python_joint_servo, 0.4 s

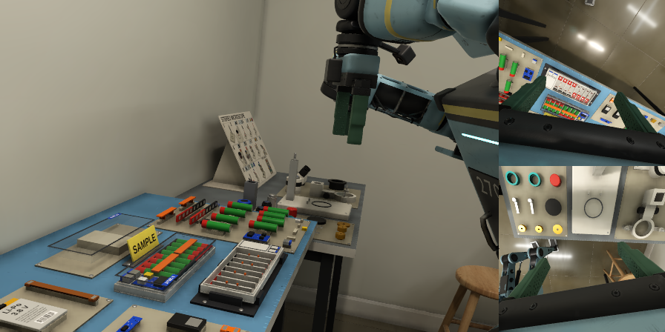R joints 133 -4 76 115 72 98 67, 305 -546 205, 0 0 -100, 0 -100 0, 110. L joints 151 32 -94 101 -63 97 -110, 464 127 271, 0 0 -100, 0 100 0, 110. Torso joints 353. Base. Camera 632 885 341, -2 -98 -18, -100 0 9
right.servo_j([2.323, -0.074, 1.321, 2.002, 1.263, 1.716, 1.164])
right.gripper.move(0.110)
left.servo_j([2.629, 0.557, -1.636, 1.759, -1.098, 1.693, -1.924])
left.gripper.move(0.110)
torso.move(0.353)
base.move(0.000, 0.000, 0.000)

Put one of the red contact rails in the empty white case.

right.servo_j([2.319, -0.067, 1.328, 1.989, 1.269, 1.716, 1.172])
left.servo_j([2.626, 0.544, -1.638, 1.745, -1.100, 1.694, -1.927])
base.move(0.005, -0.005, -0.020)
